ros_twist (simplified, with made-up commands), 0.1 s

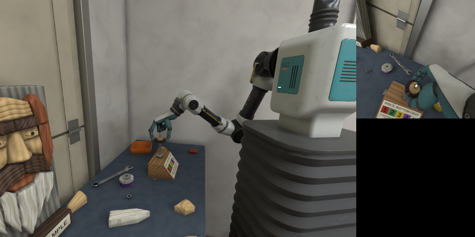R 443 -285 999, 10 23 -97, 93 -38 0, 49, tips 15 15 124, 23 78 126, 6 79 125, -10 41 58, -21 40 53. Base. Camera 494 480 1275, -17 -96 -23, -99 16 4

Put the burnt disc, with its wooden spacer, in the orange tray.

twist: {linear: {x: 0.000, y: -0.001, z: 0.116}, angular: {x: 0.00, y: 0.00, z: 0.00}}
gripper: {position: 0.034}
thumb: {thumb_x: 0.000, thumb_y: 0.000, thumb_z: 0.000}
index: {index_x: 0.000, index_y: 0.000, index_z: 0.000}
middle: {middle_x: 0.000, middle_y: 0.000, middle_z: 0.000}
ring: {ring_x: 0.000, ring_y: 0.000, ring_z: 0.000}
little: {little_x: 0.000, little_y: 0.000, little_z: 0.000}
cmd_vel: {linear: {x: 0.000, y: 0.000}, angular: {z: 0.00}}
